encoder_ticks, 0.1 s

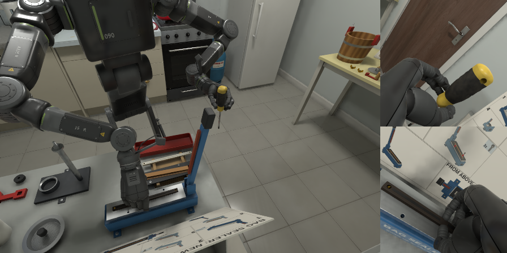R joints 64 29 -96 81 28 -62 89, 548 -153 66, 0 0 -100, 97 -25 0, 1, tips 18 35 105, 18 59 108, 6 44 72, -10 40 64, -21 39 58. L joints 31 61 -79 125 137 70 7, 445 218 236, 81 -55 -20, -56 -83 0, 20, tips 15 -29 124, 24 -63 125, 6 -65 125, -10 -43 56, -22 -42 51. Torso joints 392. Base. Camera 877 -176 659, -63 38 -68, 52 85 -1
2772,2379,955,2967,2372,1345,3062,1,18,35,105,18,59,108,6,44,72,-10,40,64,-21,39,58,2405,2739,1146,3465,3606,2845,2132,20,15,-29,124,24,-63,125,6,-65,125,-10,-43,56,-22,-42,51,392,0,0,2048

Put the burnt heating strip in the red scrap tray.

2797,2392,953,3001,2391,1322,3059,0,18,40,103,19,52,105,6,44,69,-10,40,61,-20,40,55,2406,2741,1147,3470,3607,2847,2130,6,17,-46,119,23,-56,123,6,-58,123,-10,-43,56,-21,-42,51,391,0,0,2048
